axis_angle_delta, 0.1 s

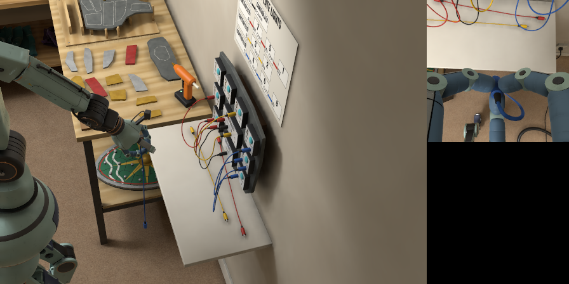R 401 -45 1106, 60 -3 -80, -38 -89 -25, 7, tips 0 -12 132, 9 4 131, -11 5 132. Base. Camera 168 -1186 2425, 24 63 -74, 95 -31 5

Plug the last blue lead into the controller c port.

position: 4.5 -1.1 -3.0; rotation: 0.11 -0.53 -0.84 13.7; gripper: 0.3; thumb: 0.0 1.6 -1.2; index: -2.1 -1.1 -1.8; middle: 2.2 -1.2 -2.1
base: 0.0 0.0 0.0
